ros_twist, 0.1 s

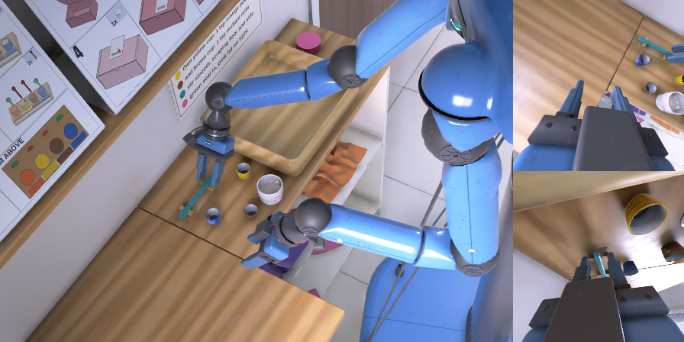R 647 -28 32, 16 44 -88, -94 34 0, 34. L 470 215 118, 65 0 -76, 0 -100 0, 54. Base. Camera 139 1037 1554, 20 -57 -79, -97 -21 -10

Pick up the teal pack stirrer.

right_twist: {linear: {x: 0.000, y: 0.000, z: 0.000}, angular: {x: 0.00, y: 0.00, z: 0.00}}
right_gripper: {position: 0.000}
left_twist: {linear: {x: 0.000, y: 0.000, z: 0.000}, angular: {x: 0.00, y: 0.00, z: 0.00}}
left_gripper: {position: 0.054}
cmd_vel: {linear: {x: 0.000, y: 0.000}, angular: {z: 0.00}}
